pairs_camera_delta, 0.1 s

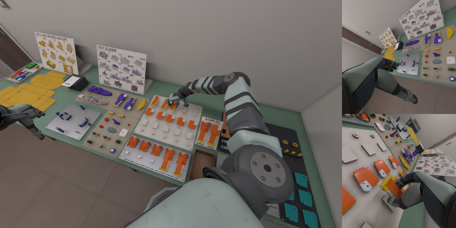R 15 -59 873, 1 55 83, -96 -22 16, 32, tips 13 16 104, 20 61 105, 5 61 105, -9 35 49. L -425 35 415, 0 58 81, 52 69 -50, 81, tips 13 10 103, 18 -89 104, 3 -89 105, -11 -90 102. Base. Head -31 54. Camera 748, 0 -58 -81

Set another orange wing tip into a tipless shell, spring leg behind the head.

R: position x=-16 y=+39 z=-31 rotation rx=-4.4 ry=+3.2 rz=-3.1 grip=-14 thumb thumb_x=+2 thumb_y=+21 thumb_z=-5 index index_x=-1 index_y=-10 index_z=-2 middle middle_x=-1 middle_y=-11 middle_z=-4 ring ring_x=+0 ring_y=+0 ring_z=-1 | L: position x=+0 y=+0 z=+0 rotation rx=+0.1 ry=+0.0 rz=+0.0 | base forward=+0 left=+0 turn_left=+0.0
